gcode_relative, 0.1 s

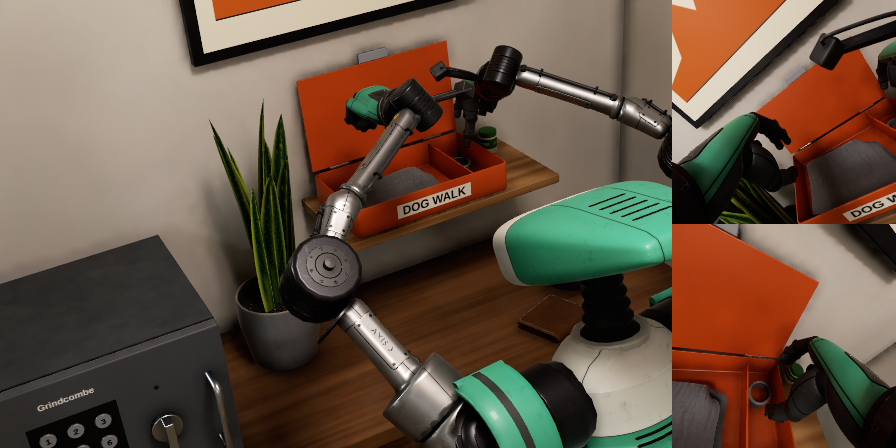R 678 -213 330, 31 7 -95, 83 -52 23, 72, tips 15 3 124, 24 90 125, 6 91 125, -10 40 66, -21 39 59. L 622 13 402, 49 -4 -87, -87 7 -49, 34, tips 15 -22 124, 24 -71 125, 6 -71 126, -10 -40 66, -21 -39 60. Base. Camera -691 766 1075, 78 -39 -48, -50 -86 -11

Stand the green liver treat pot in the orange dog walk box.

T1 G91 G1 X0.5 Y-12.7 Z0.2 A0.7 B0.3 C-4.0 S72.2
T2 G91 G1 X-0.3 Y0.1 Z-0.5 A0.4 B-0.1 C0.0 S34.5
